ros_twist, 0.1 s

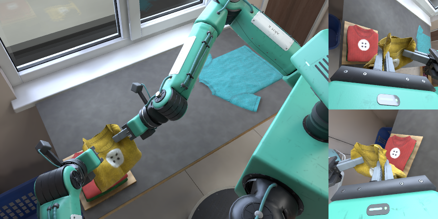R 505 216 250, 55 48 -68, 19 -87 -46, 7. L 522 312 251, 39 -62 -68, -44 -77 46, 6. Base. Camera 133 499 921, 37 -52 -77, -80 -60 2

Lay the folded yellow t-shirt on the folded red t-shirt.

right_twist: {linear: {x: -0.035, y: 0.087, z: -0.009}, angular: {x: 0.00, y: 0.01, z: -0.32}}
right_gripper: {position: 0.006}
left_twist: {linear: {x: -0.005, y: 0.071, z: -0.012}, angular: {x: 0.05, y: -0.07, z: -0.34}}
left_gripper: {position: 0.006}
cmd_vel: {linear: {x: 0.000, y: 0.000}, angular: {z: 0.00}}
